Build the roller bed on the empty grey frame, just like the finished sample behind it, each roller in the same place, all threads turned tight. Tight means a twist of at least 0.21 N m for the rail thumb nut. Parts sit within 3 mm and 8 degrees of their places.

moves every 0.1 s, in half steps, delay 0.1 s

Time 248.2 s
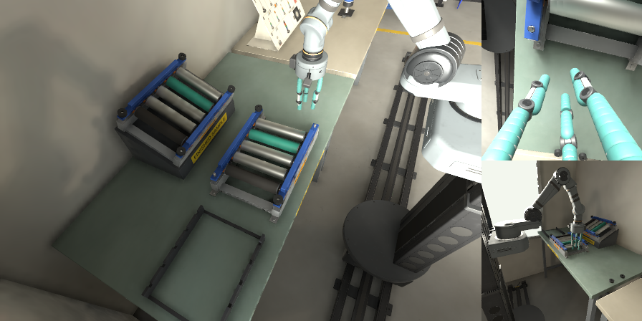C553 R542677447500600500413500451041e567553426

R536508602501462499500
R536506602503460500500
R535508601501460501500
R536508602500460500500
R536508602500460500500
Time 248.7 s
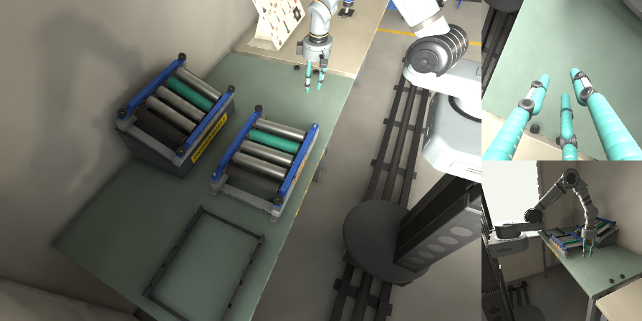C553 R552679475500600500437500423041e575558446

R536508602501460501500
R536508602501462501500
R536506602501462499500
R536508602501460499500
R533512599501460501500
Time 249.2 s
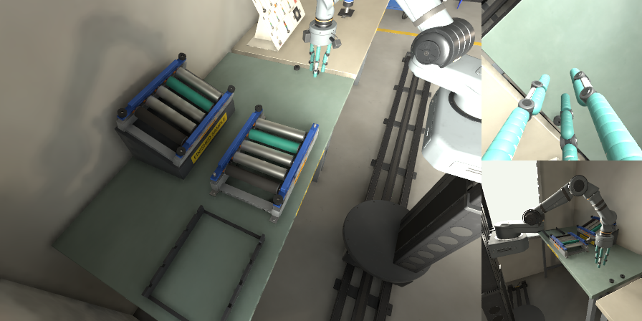C553 R561681503501600500469500405041e584567464

R533522594501462501500
R528530579501466501500
R515534550501476501500
R504530521503488500500
R499516504503494500500
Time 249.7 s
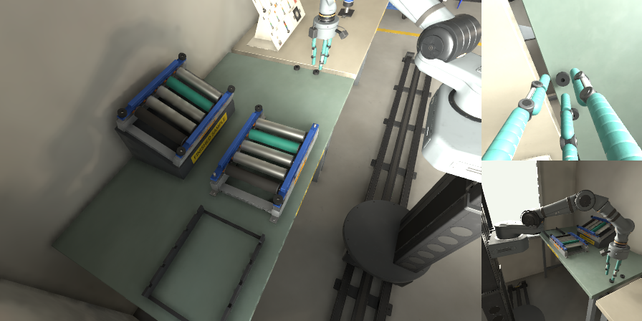C553 R568688523500600499498499400041e591583478

R497504500
hold
hold
R494512503
R490526504
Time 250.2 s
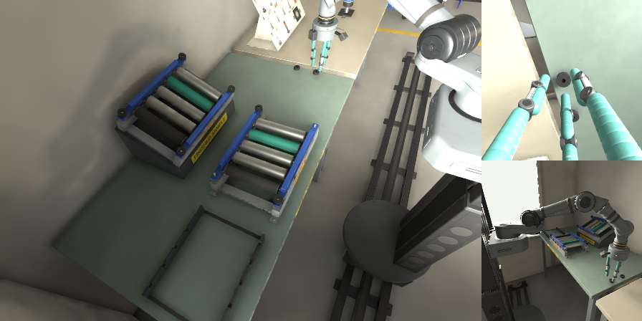C553 R568690523500600500500500400041e591584479

R490534504501502501500
R493536504501502501494
R496528501
R499518501
R500508500
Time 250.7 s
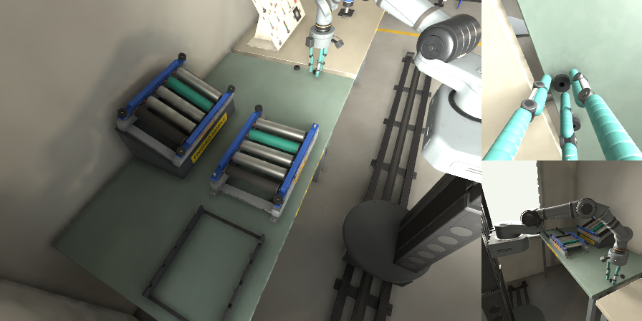C553 R566698524500600500499500400035e589591480

hold
hold
R500500500500500500486
hold
hold
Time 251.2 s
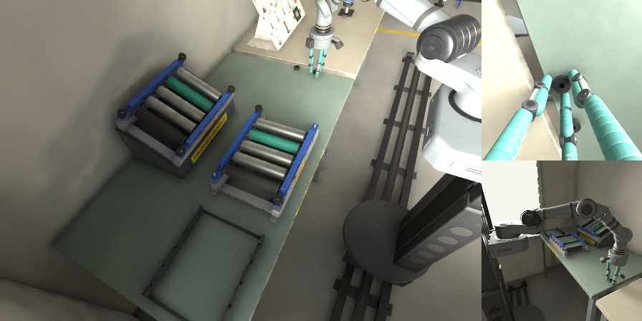C553 R566698524500600501499501400032e589592480

hold
hold
R500500500500500500491
hold
hold
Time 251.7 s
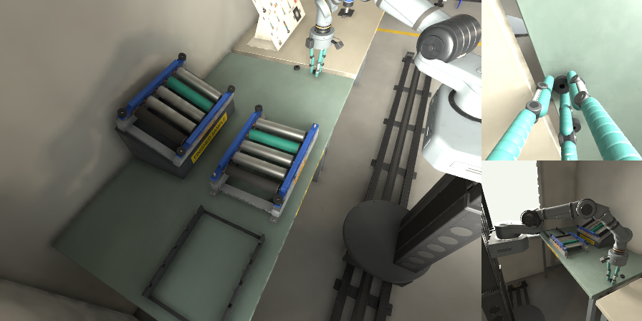C553 R566698524500600501499501400027e589592480

R499480493500494500500
R496462479500488500500
R488456445500480500500
R481462415499472499500
R477468399499468499500
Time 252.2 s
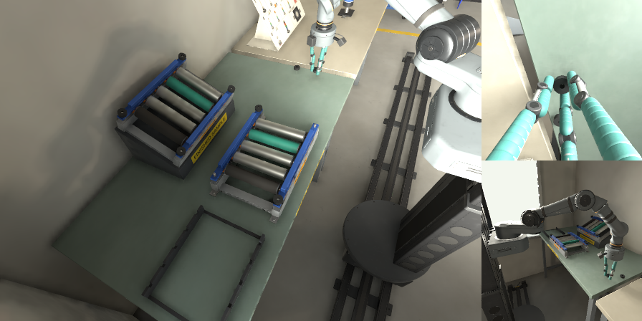C553 R565691516499600501511501401027e589582477

R478476395497470500500
R481480395497470500500
R481482398497470497500
R478482395497468497500
R477482397499468499500
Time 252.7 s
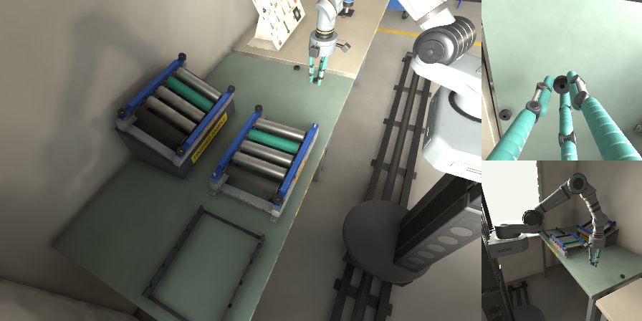C553 R559685488499600501539501408027e582565462

R478480398499470499500
R480480397497470500500
R480480397497470500500
R478482398499470499500
R478482398499468499500
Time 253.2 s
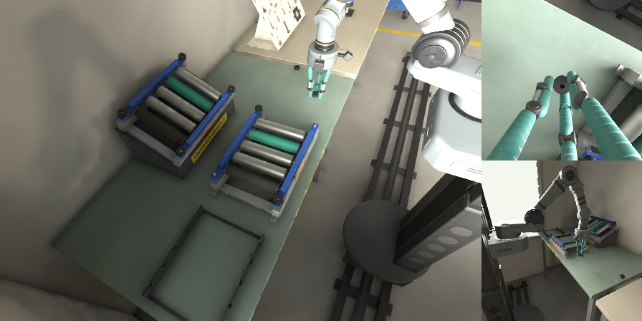C553 R553679459499600501564501423027e576554444

R478482398499470499500
R479480399497470500500e482478425
R479480399497470500500e484478424
R479482402499472499500e489482429
R481484412500474500500
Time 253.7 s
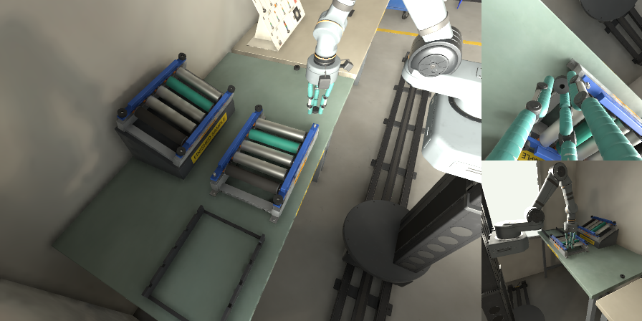C553 R547674431499600500584501445027e572548423

R486488438500480500500
R492494463499488499500
R496498484
R499500496
R500500500499500501500
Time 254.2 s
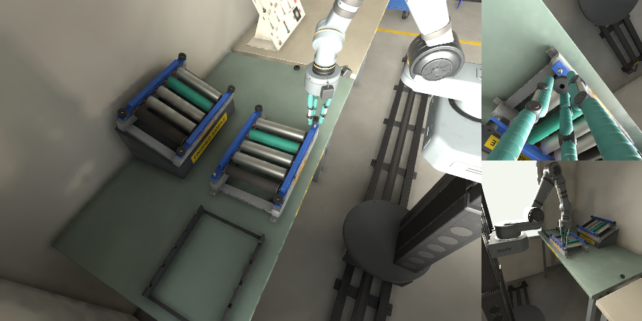C553 R545672419500600500590500457027e571545412

hold
hold
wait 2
R501502501
R503504503
R504508504
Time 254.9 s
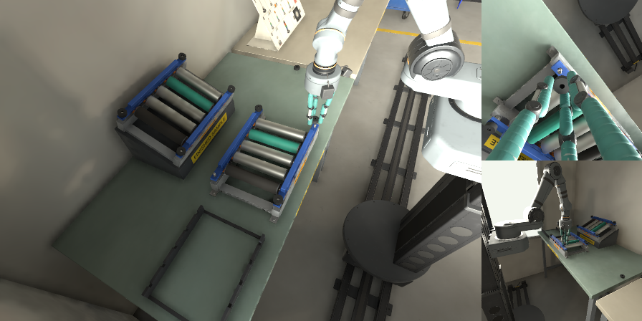C553 R545672419500600500590500457027e571545412

R504508504
R503506503
R503506503
R503508503
R503508503
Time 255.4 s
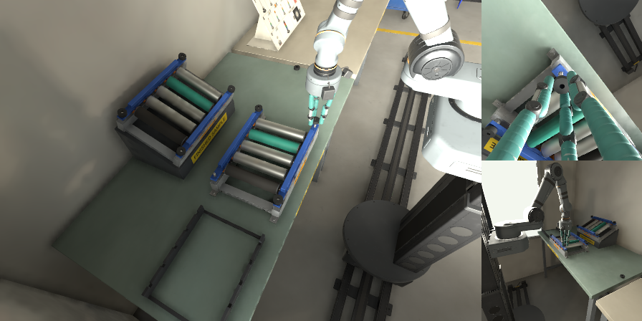C553 R546674420500600500590500456027e570546413

R504508504
R504508504501500499500
R503508503
R500508500
R500508500
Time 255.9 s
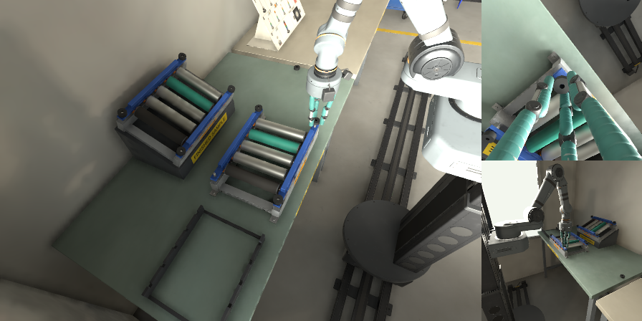C553 R547676421500600500590500457027e568548415

R500510500
R500510500
R500508500
R500506500
R500500500
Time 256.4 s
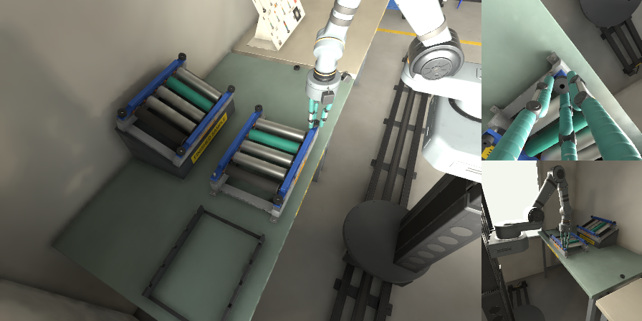C553 R547679421500600500590500457027e566549415

hold
hold
hold
hold
hold
R500500500500546500500
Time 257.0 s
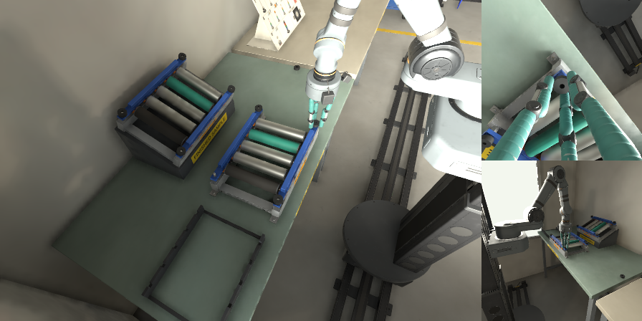C553 R547679421500600500590500457027e566549415

R500500500500592500500
R500500500500610500500
R500500500500610500500
R500500500500610500500
R500500500501608501500
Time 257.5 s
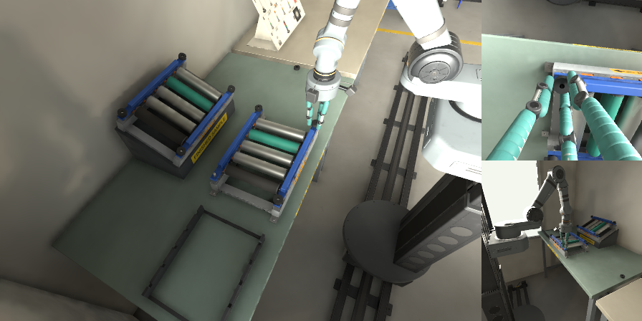C553 R547679421500600500526500403027e565549414

R500500500501610501500
R499500501500610500500
R499500501501608501500
R499500501501608501500
R499500501500610500500
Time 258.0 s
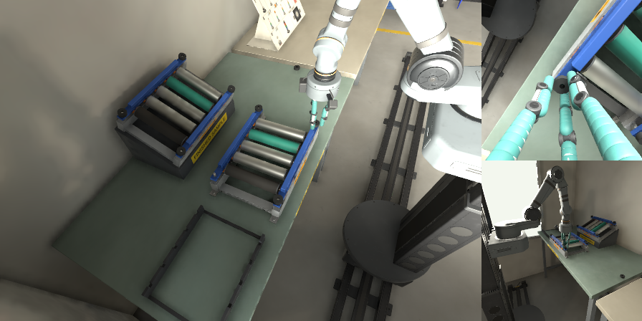C553 R547679421500600500430500429027e565549412

R499500501501610501500
R499500501501610501500
R499500501500610500500
R500500503501610501500
R500500503503610500500
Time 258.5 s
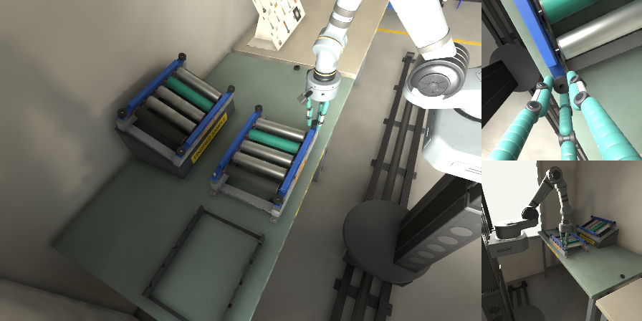C553 R547679421500600500403500525027e565550410

R500500503501610499500
R500500503500608500500
R501500501500610500500
R501500501501602499500
R501500501501564499500
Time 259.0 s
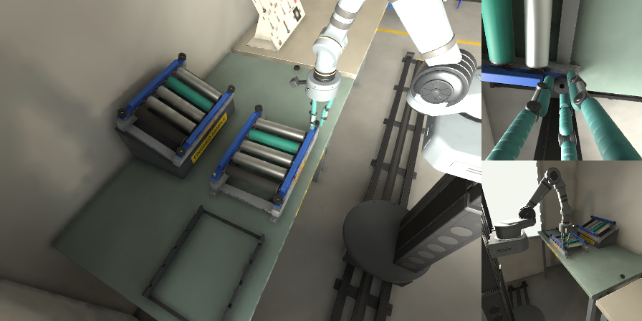C553 R546679421500600500473500596027e566551407

R501500501500522500500
hold
hold
R501500501501496499510
R501500501501488499507
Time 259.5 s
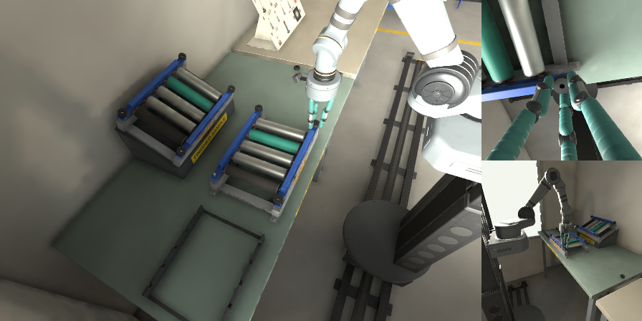C553 R546679421500600500491500600027e566551407

R500500500500450500500
R500500500500410500500
R500500500500394500500
R500500500499390499500
R501500499499390499500
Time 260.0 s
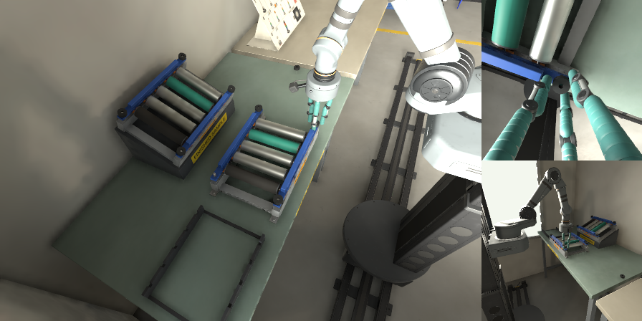C553 R547679421500600501431500572034e566551408

R500500500499392501500
R500500500499390501500
R501500499499390499500
R500500500500390500500
R500500500500390500500
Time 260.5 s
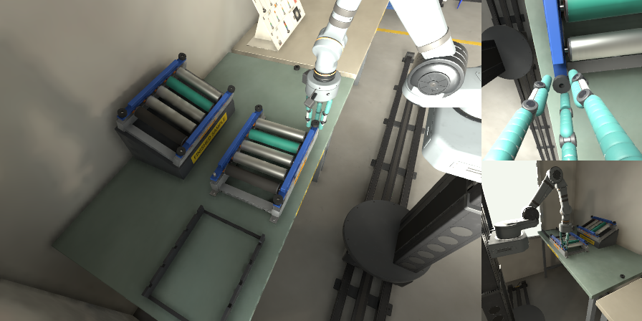C553 R547679421500600500403500476034e565550410

R500500500499390499500
R500500500499390499500
R500500500499390501500
R500500500499392501500
R500500500499392499500
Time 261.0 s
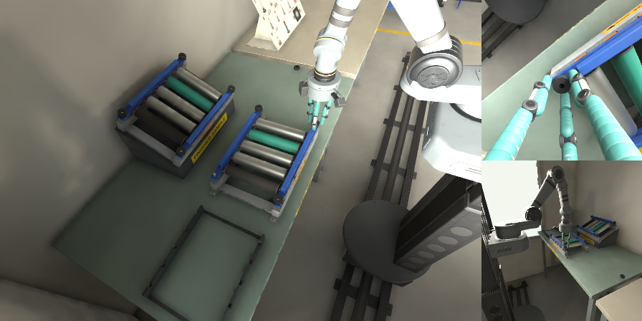C553 R547679421500600500472500404034e565549413

R500500500499390499500
R500500500500390500500
R500500500500392500500
R500500500500390500500
R500500500499390499500
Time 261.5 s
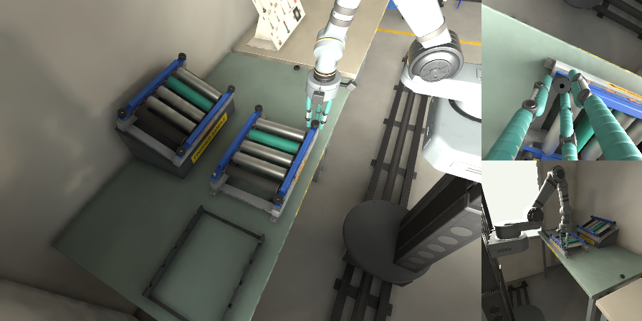C553 R547679421500600501569500428034e565549415

R500500500499390499500
R500500500500392500500
R500500500500390500500
R500500500500398500486
R500500500500438500500
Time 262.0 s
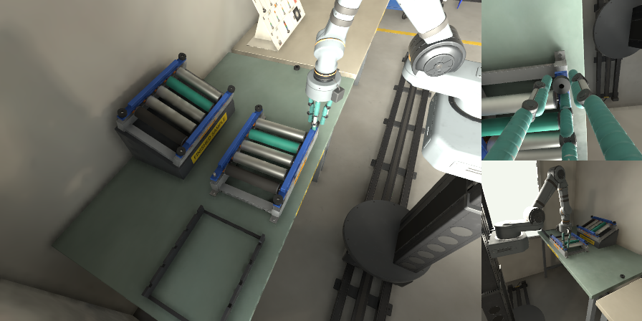C553 R547679421500600501597500523034e567550416

R500500500500490500500
R500500500500546500500
R500500503500590500500
R500500503500608500500
R500500503500610500492
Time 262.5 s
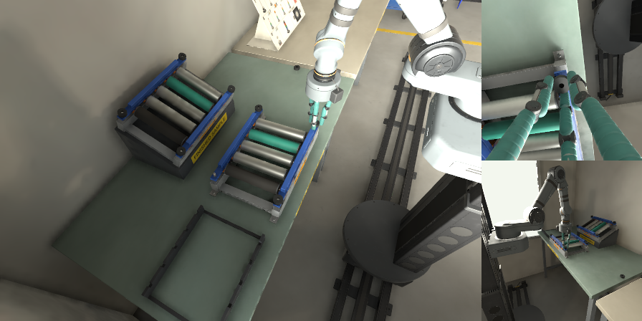C553 R546679421500600500600500496027e566550416

R501500501500610500500
R501500501500610500500
R501500501501610501500
R501500501501610501500
R501500501500610500500
